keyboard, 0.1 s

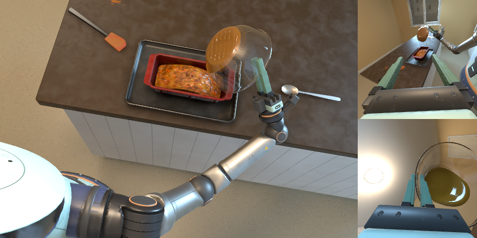R 259 802 481, -38 -67 64, -37 74 56, 10. L -420 761 426, 94 16 29, 29 3 -96, 80. Camera 1995, 6 93 36, 100 -6 0

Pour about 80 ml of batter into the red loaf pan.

R> d5 f3 s1 j2 x10
